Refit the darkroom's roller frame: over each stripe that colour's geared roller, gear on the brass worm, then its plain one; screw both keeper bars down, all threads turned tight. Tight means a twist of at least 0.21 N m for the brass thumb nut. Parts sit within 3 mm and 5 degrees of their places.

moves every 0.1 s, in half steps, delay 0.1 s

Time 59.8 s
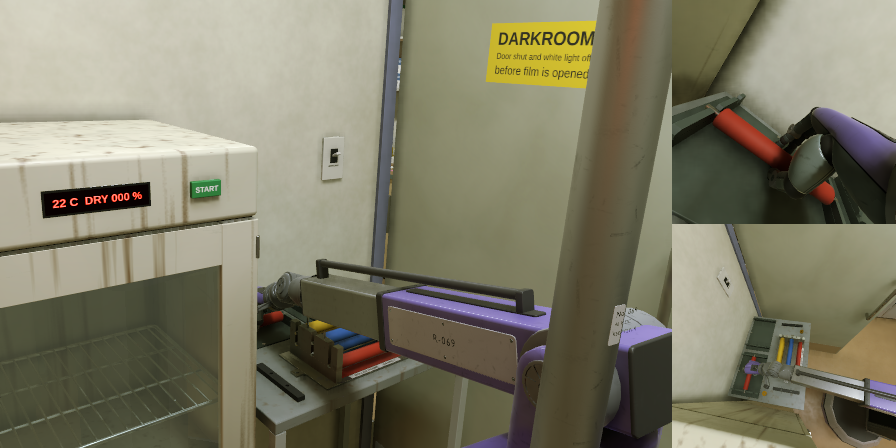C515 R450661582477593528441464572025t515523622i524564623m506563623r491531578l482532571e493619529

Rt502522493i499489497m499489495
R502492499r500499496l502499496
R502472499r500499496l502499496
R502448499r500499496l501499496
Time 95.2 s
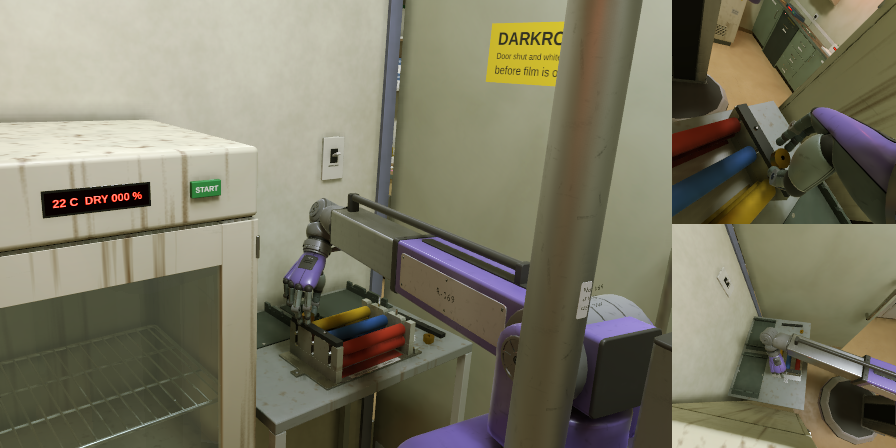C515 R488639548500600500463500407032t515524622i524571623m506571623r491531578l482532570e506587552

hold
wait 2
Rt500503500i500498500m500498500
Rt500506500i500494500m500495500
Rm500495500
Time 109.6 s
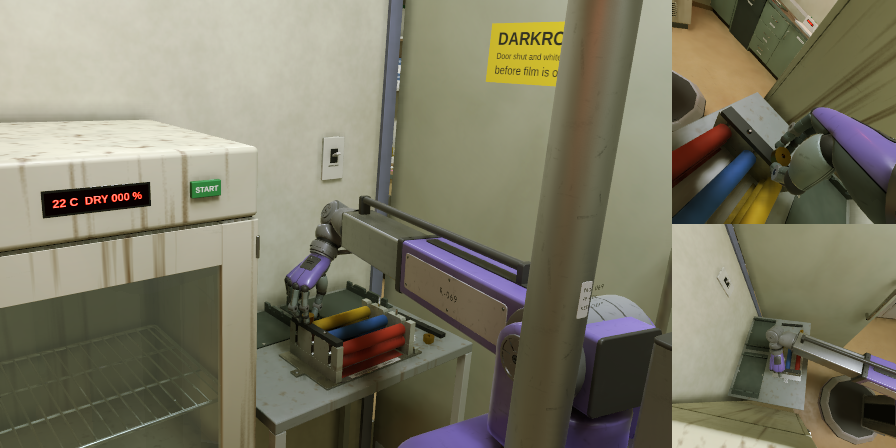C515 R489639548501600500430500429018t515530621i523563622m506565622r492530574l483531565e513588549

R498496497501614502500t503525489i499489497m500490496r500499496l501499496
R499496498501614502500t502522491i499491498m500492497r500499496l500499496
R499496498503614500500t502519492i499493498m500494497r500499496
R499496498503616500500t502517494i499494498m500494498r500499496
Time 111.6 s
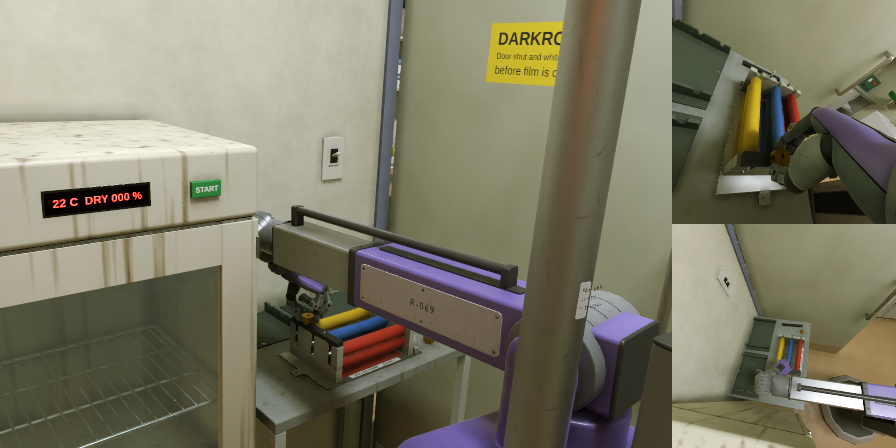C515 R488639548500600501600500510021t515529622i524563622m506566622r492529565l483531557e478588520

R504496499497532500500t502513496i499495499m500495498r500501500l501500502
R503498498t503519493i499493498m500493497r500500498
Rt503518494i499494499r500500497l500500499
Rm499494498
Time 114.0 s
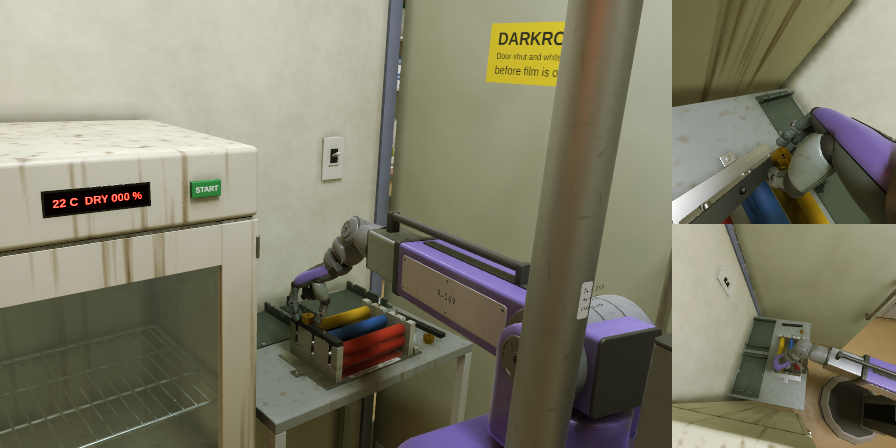C515 R488639548501600500406501535032t515523622i524571623m506571623r492531578l482532569e524587516

R502496499500378503500
R503496500498378501500
R503496500498380501500
R503496500497380500500
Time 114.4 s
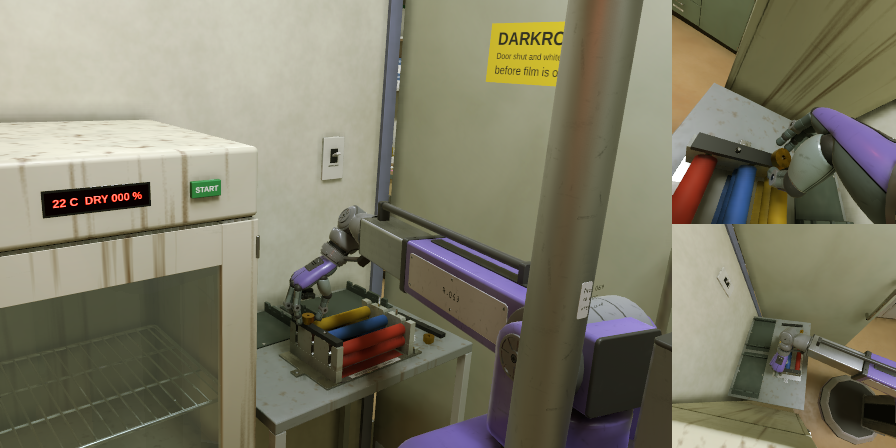C515 R488639548501600501410501456032t515523622i524571623m506571623r492531578l482532570e522588537

R503496500496406501500
R501496502496448501500
hold
R502498499
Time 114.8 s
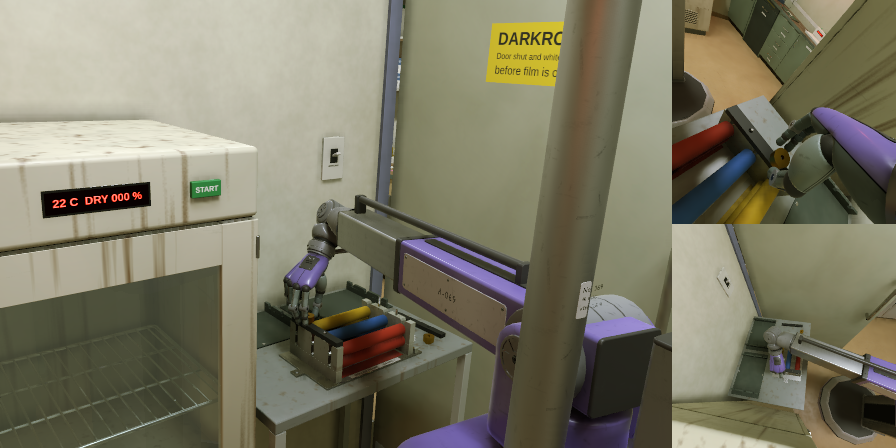C515 R488639548500600500445500416032t515523622i524571623m506571623r492531578l482532570e511588550

R502498499500500500500
Rt500503500m500498500
Rt500506500i500497500m500495500
hold
R502498499500502500500t500501500i500497500m500496500
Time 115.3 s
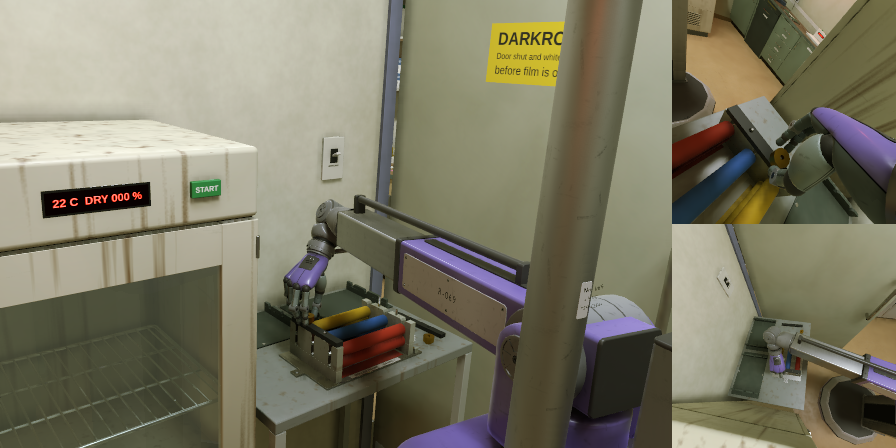C515 R488639548500600500446500416027t515526622i524569623m506568623r492531578l482532570e510588550

Rt500500499i500497500
R502498496500502500500i500497500
R503498498500506500500t500508498i499499500m500497499
R502498499500528500500t502521493i499494498m499491496r500499496l501500498
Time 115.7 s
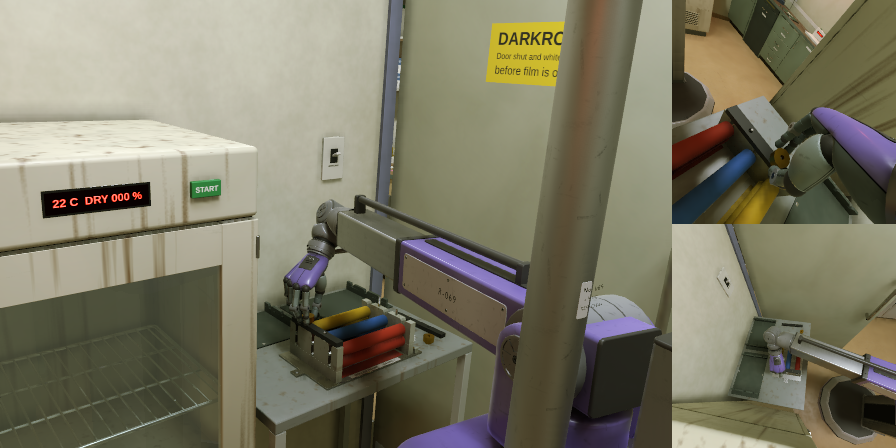C515 R488639548500600500444500417025t515525622i524566623m506565623r492531578l482532570e510588550

R502498499501556502500t504532487i498488497m499486494l501499496
R500498497503584500500t504532486i499487496m499484493r500499496l502499496
R499498496503606500500r500499496l502499496
R499498498500616500500t503529487i499490497r500499496l501500496
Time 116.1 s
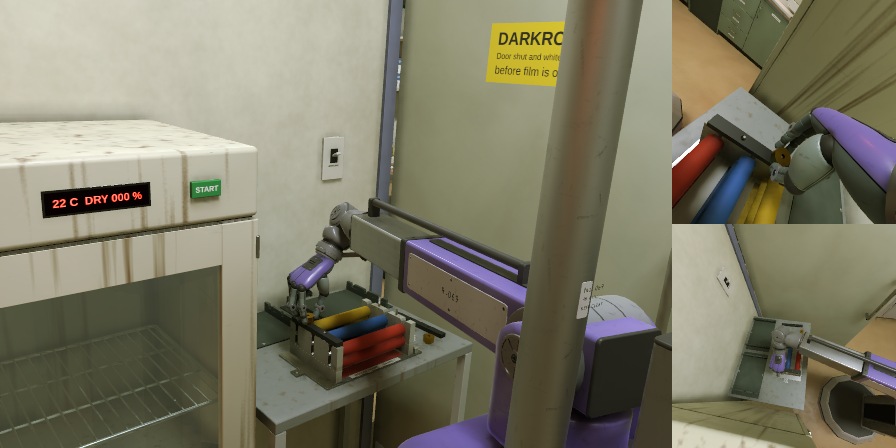C515 R488639548501600500415501447018t515530621i524563622m506564622r492530575l483531566e517588544

R499496498501618502500t503527489i498492498m500486494r500499496l501499496
R499498498501618502500t503523491i498494499m500489496r500499496l501499496
R500498500503618500500t503520493i499495499m500490497r500499496l501500496
R500498500503620500500t502517494i499497499m499492497r500499496
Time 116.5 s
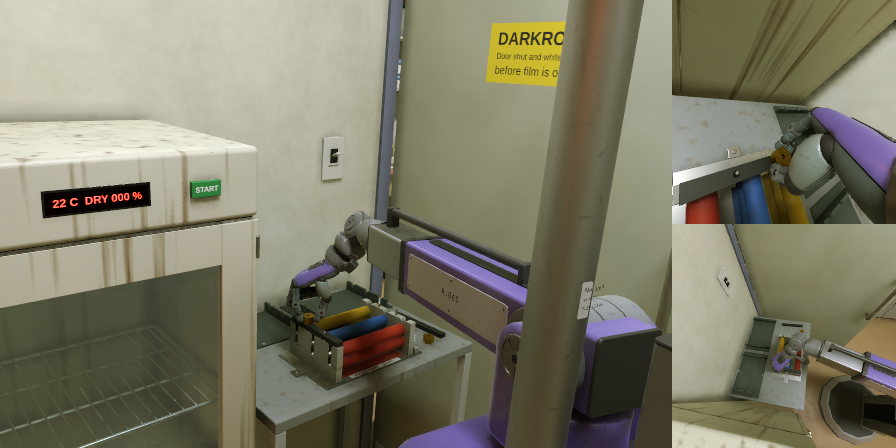C515 R488639548501600499403501524019t515530622i523563622m507564623r492529570l484530560e525588525

R500498500503618500500t502513496i500498499m499493497r500499496
R500498500503618500500t501510497i500499500m499494498r500500496l500500498
R501498502502618499500i500498499m500492497
R501498502502620499500t502515495i499495499m500489496
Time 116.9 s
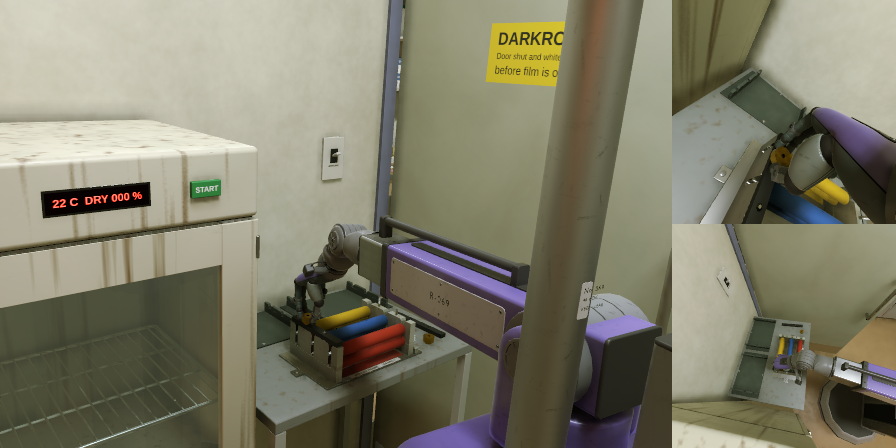C515 R488639548500600499449501586020t515530621i524565622m506565623r492528566l484531557e519587506

R501498502503620498500t502516495i499494499r500500497
R501496502503618498500t502519493i499493498m499488495
R504496502503618498500r500501498
R504498502502618499500i499494498
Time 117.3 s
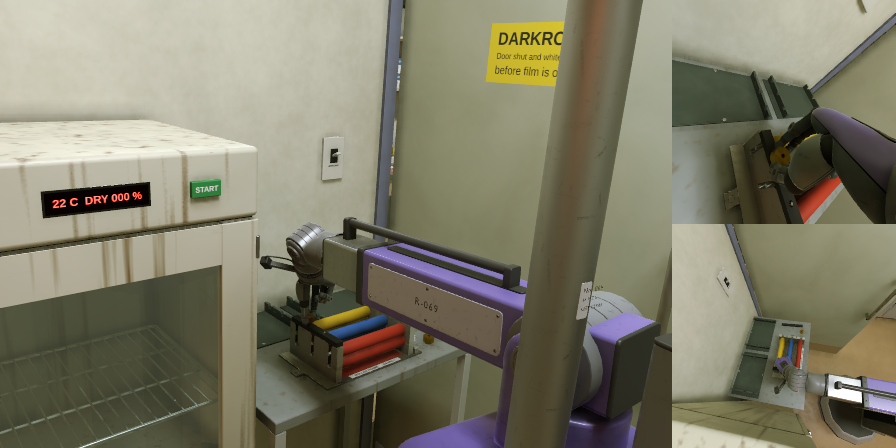C515 R488639548500600499526501596019t515530621i524564622m506565623r492528565l484530556e502587501

R506496501500620497500
R506496501500620497500t502521492i499493498m499487495
R504496499499618498500t502522492r499500498
R506496498499618498500
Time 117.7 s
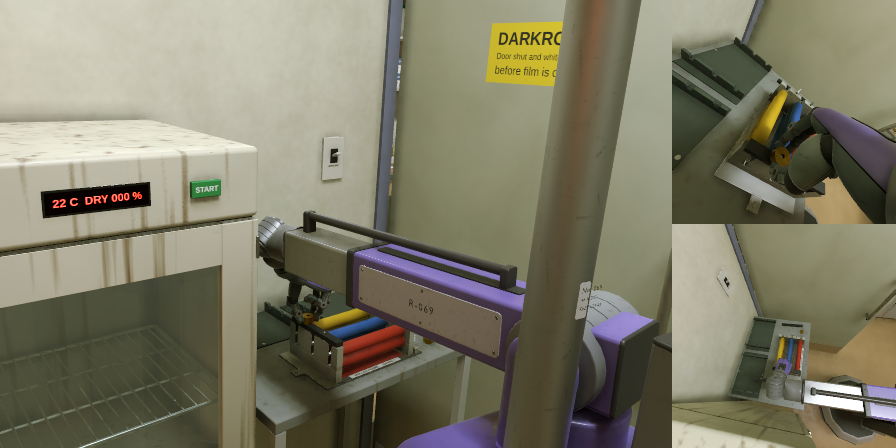C515 R488639549499600500588500548019t515530622i524563622m506564622r492529564l484530556e484588510

R506496498499612498500
R506496498499574498500
R505496497499532498500t503521492i498494499m500488495
R505496497
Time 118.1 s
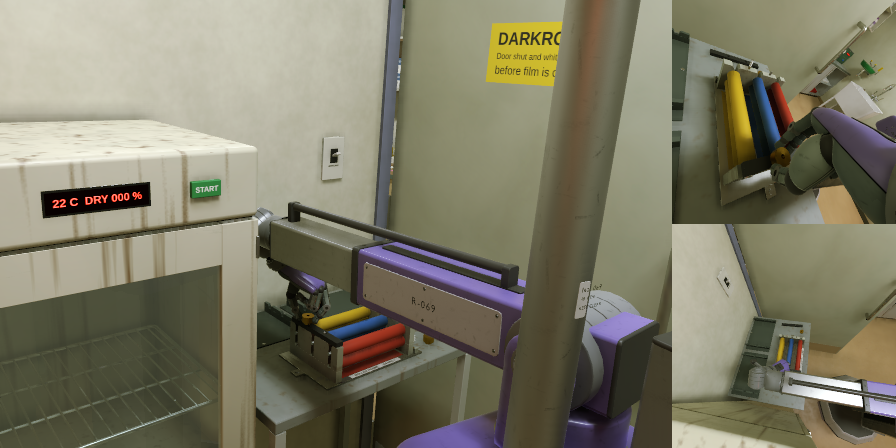C515 R488639549500600501599500489019t513530622i524563621m506564623r492529564l483530556e476588527

Rt504520493i499496499m500489495
Rt504518494i499496499m499489496
R502498499500500500500i499497499m499490496
hold
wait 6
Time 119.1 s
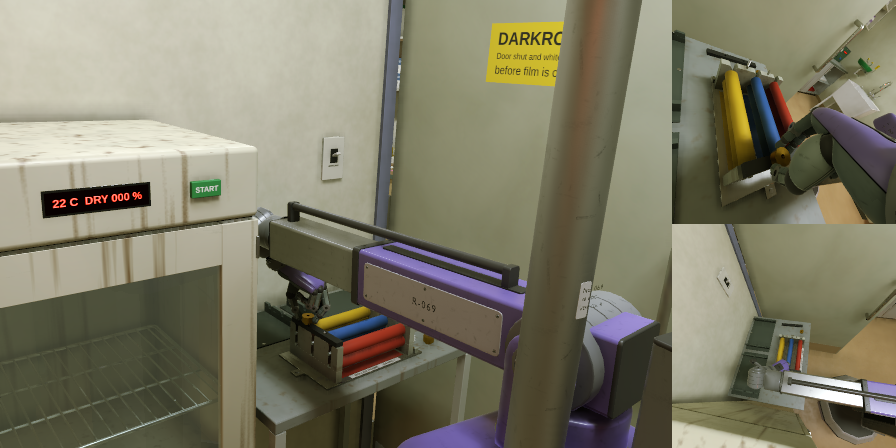C515 R488639549500600500599500488019t514530622i523564622m506565623r492529564l483530556e476588528

R503498498500498500500t504512496i500497499m500492497r500500499l500500501
R505496497500494500500t501504499i500499500m500498499l500500501
R505496497500476500500t500499500i500501500m500501500r499500500l501500500
R503498498498454501500r499500500l501500500
R502498499498426501500t499500500i500501500m500501500r500500499
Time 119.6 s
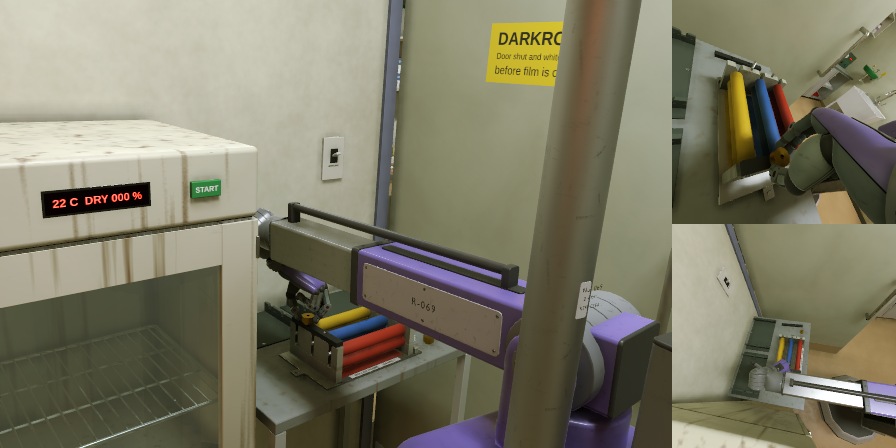C515 R488639548500600500600500504023t515527622i523565622m506566623r492529564l483530556e477588524

R502498499500406500500i500501500m500502500r500500499
R502498499502396499500t499498499i500503500m500504500
R502498499501394502500i500504500
R502498499501392502500t500498500i500502500
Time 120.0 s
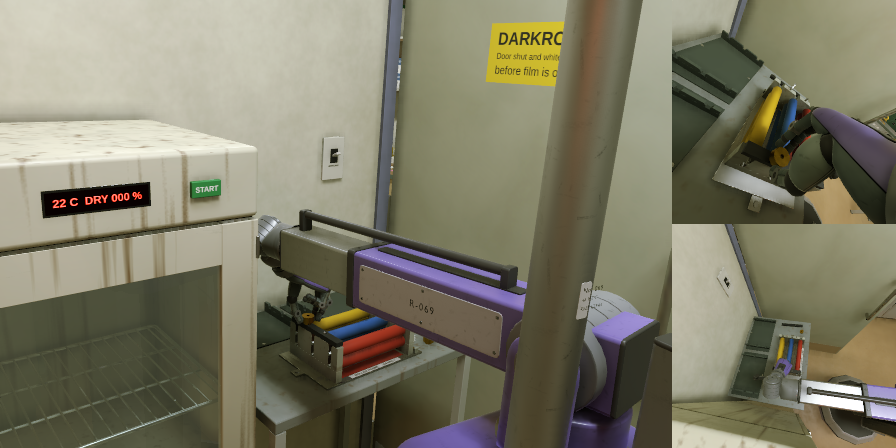C515 R488639548501600499582500557026t514526622i523567622m506568623r492529564l483530556e482588513

R502496499501392502500t501498500i500502500m500502500r500500503l500500505
R502498499501394502500i500502501r500499506
R502496499501400502500t501499500r500502509l499501510
R503496500504434502500l500501506
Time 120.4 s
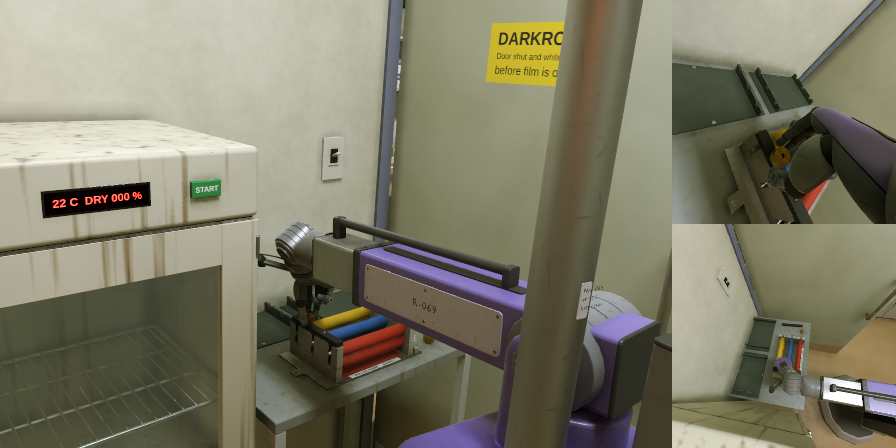C515 R488639548501600499524501597031t514524622i523570623m506571623r492528569l483530560e498588502

R503496500504472502500r500501504
Rr499501503l500501502
Rr499501504l500501506
hold
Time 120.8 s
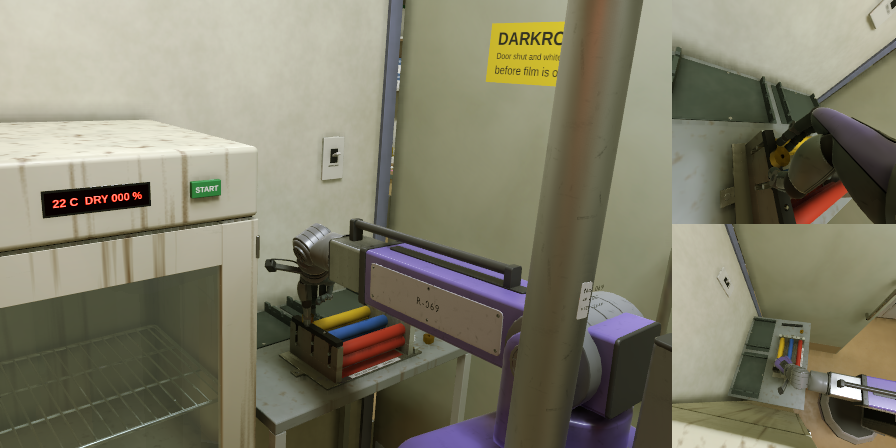C515 R488639548501600500504500600032t514524622i523571623m506571623r491530575l482531566e505588500

hold
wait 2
R503500500
hold
hold
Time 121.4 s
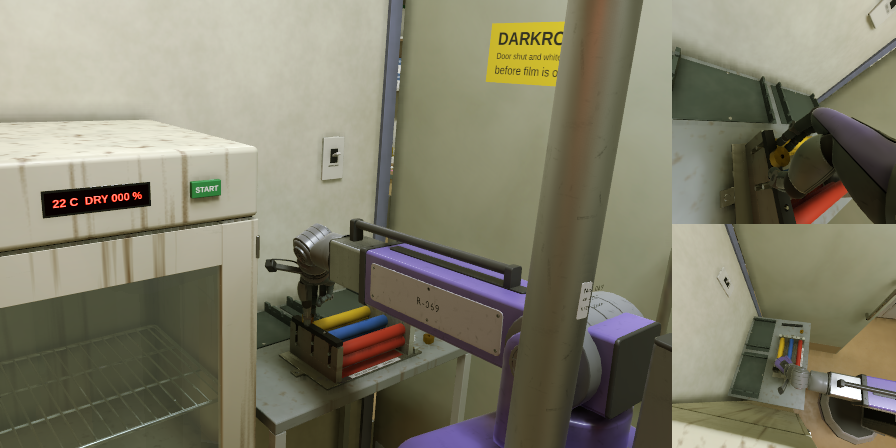C515 R488639549500600500504500600032t514524622i523571623m506571623r491531579l482532570e505588500

hold
Rt501503500i500496500m500497500
Rt501504500i500494500m500495500
Rt500504500i500494500m500495500
Rt500504500i500494499m500495500
Rt500499500i500494499m500495500
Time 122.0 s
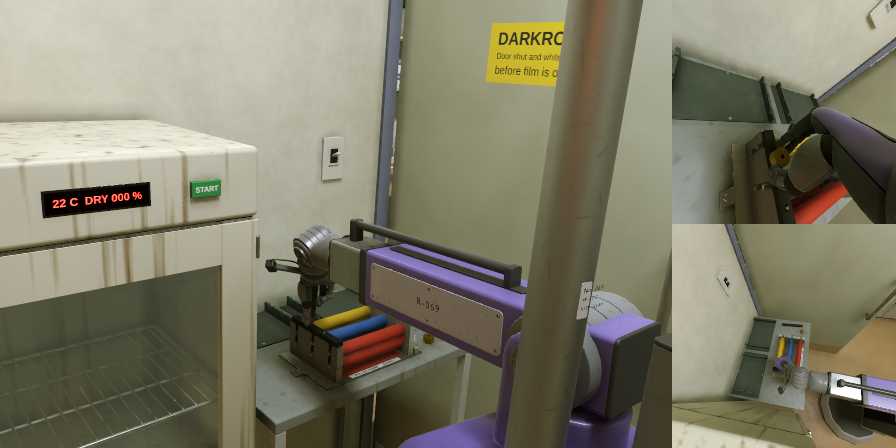C515 R488639549500600500504500600025t515526622i523566623m506567623r491531579l482532570e505588500

Ri500499500m500495500
Rt501507498i500497499m500497498
Rt502522493i499491498m500492496r500499496l500500498
Rt503526490i498487496m499488494l501499496
Rt502524491r501499496l502499496
R502498499500502500500i498487496m499487494r501499496l502500496
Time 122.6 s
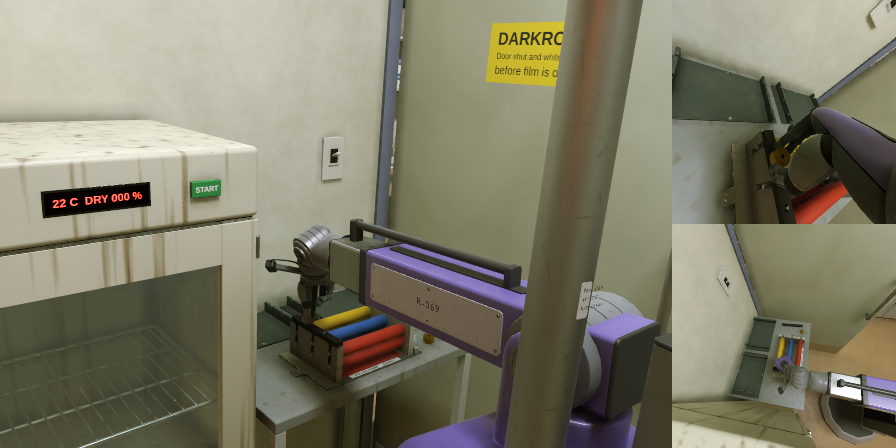C515 R488639548500600500504500600019t516529621i524563623m506563622r491531577l482531568e505588500

R503496500500510500500t502524491r500499496l501500496
R503496500500520500500t502525490i498487496m500487494r500499496l501499496
R503496500500534500500i497486496m500486494r500499496l500499496
R504498499500542500500t504526489r500499496l500500497
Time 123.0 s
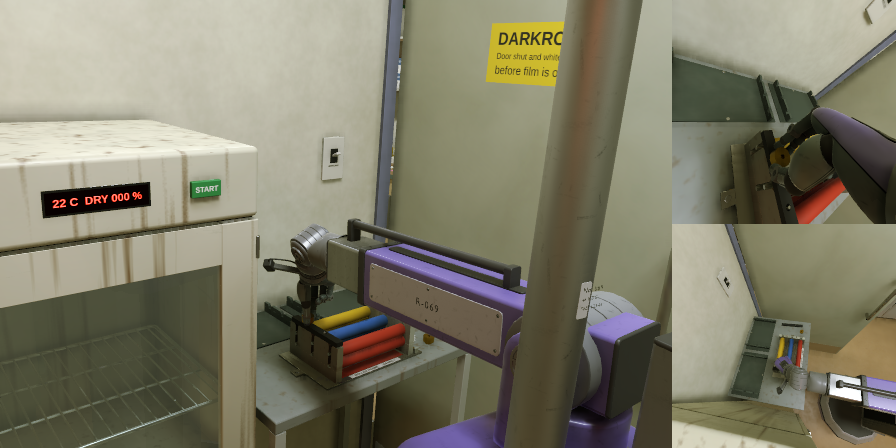C515 R488639549500600500510500599018t514529621i524562622m506563622r492529572l484531562e504588500

R504498499500546500500t505527489r500499496l500500498
R504496499500548500500t507530486i498485495m499483492r500499496l500500498
R504498499500548500500t508533484i497484494m499481491r500499496
R506498498500548500500i497484495r500500496l500501498
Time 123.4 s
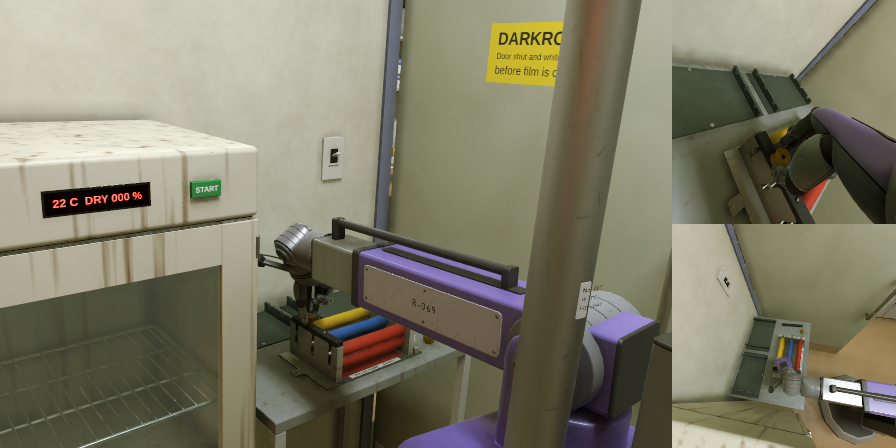C515 R488639549500600500540500592018t512529621i524561622m507564623r492528568l484530559e496588502

R506496498500548500500
R505496497500538500500t510533484
hold
Rt513533484m496480490r500501498
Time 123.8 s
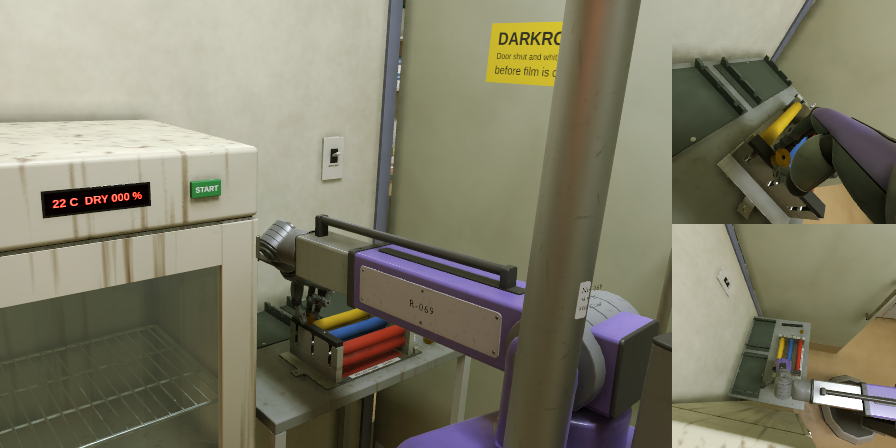C515 R488639549500600501565499576017t510530621i524560622m509564623r492528565l483531556e489588506

hold
hold
R506498498498520501500
R504498499498534501500t513533484i496483494m500483492
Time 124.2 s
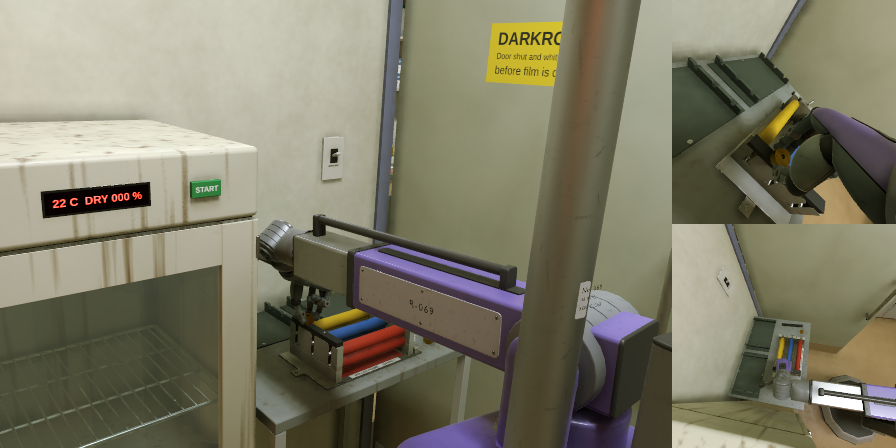C515 R488639549500600501567499574017t511530621i525561622m505563622r492529564l483531556e489588506

R504496499499530498500
hold
hold
hold
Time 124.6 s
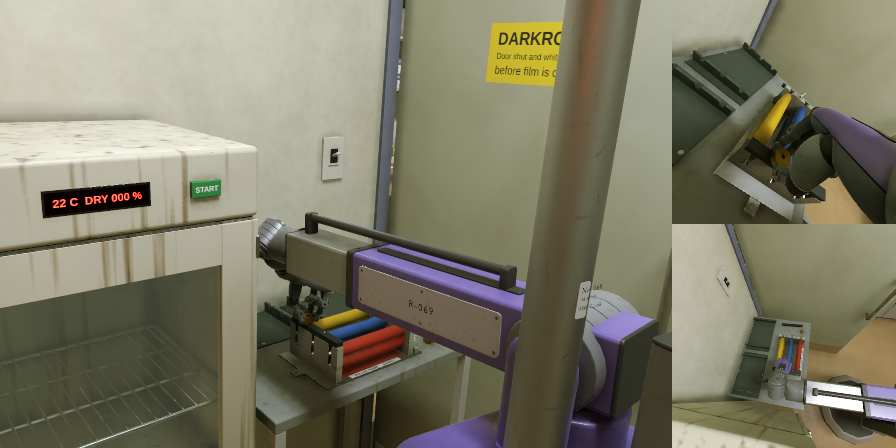C515 R488639549501600500578499563016t511530621i525560622m504562622r492529564l483531556e485588509

R506498498498516501500t514533483
R506498498498530501500
R506496498500526500500
hold
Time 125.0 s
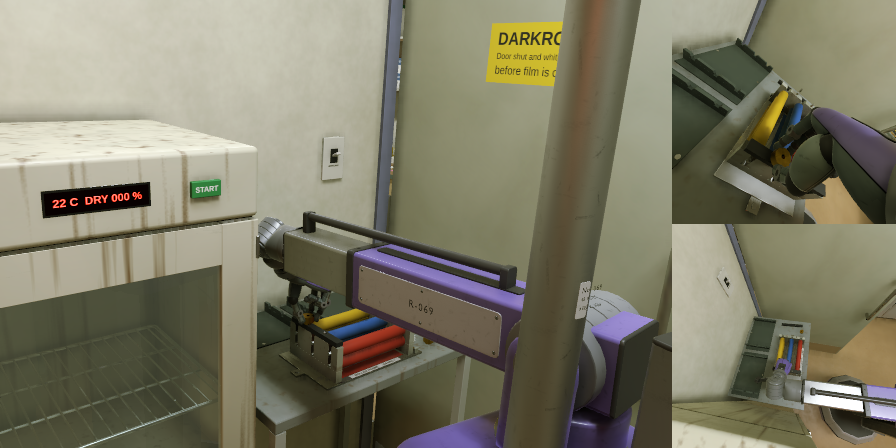C515 R488639549500600500583500555016t511530621i525560622m504562622r492529564l483531556e484588511

Rt515533483i496483494
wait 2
R502498499500500500500
hold
Rt516533483i495482494
